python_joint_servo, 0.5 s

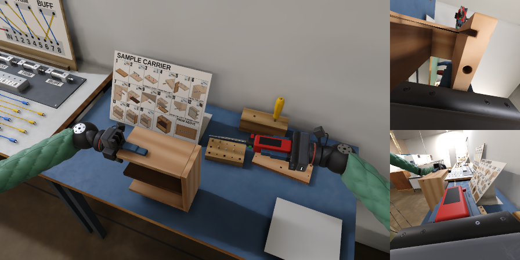R joints 59 54 -74 100 160 -51 80, 741 -131 248, -9 99 -8, 99 10 9, 42. L joints 8 56 -21 121 140 -52 9, 572 199 246, 2 -100 1, -1 1 100, 16. Torso joints 754. Base. Camera 180 -125 931, 60 24 -76, 38 -93 0
right.servo_j([1.035, 0.941, -1.290, 1.742, 2.790, -0.887, 1.403])
right.gripper.move(0.042)
left.servo_j([0.139, 0.984, -0.372, 2.114, 2.446, -0.907, 0.156])
left.gripper.move(0.016)
torso.move(0.754)
base.move(0.000, 0.000, 0.000)

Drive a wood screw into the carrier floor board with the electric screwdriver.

right.servo_j([0.769, 1.159, -1.118, 2.015, 2.869, -0.773, 1.379])
right.gripper.move(0.032)
left.servo_j([0.144, 0.987, -0.379, 2.111, 2.442, -0.905, 0.167])
left.gripper.move(0.000)
